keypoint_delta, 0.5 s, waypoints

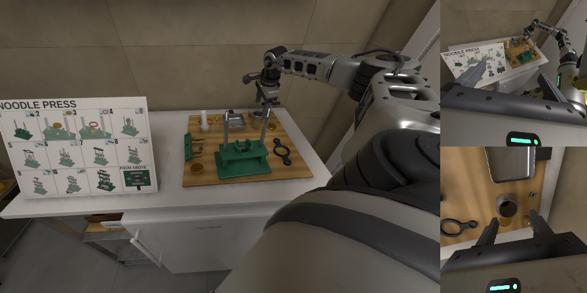R 179 346 632, 0 96 27, -25 -26 93, 66. L -371 -87 9, 45 49 75, 86 0 -51, 110. Base. Head -42 43. Camera 471, 0 68 73, 100 0 0

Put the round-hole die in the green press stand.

R569564532491486431510531441 L499500500
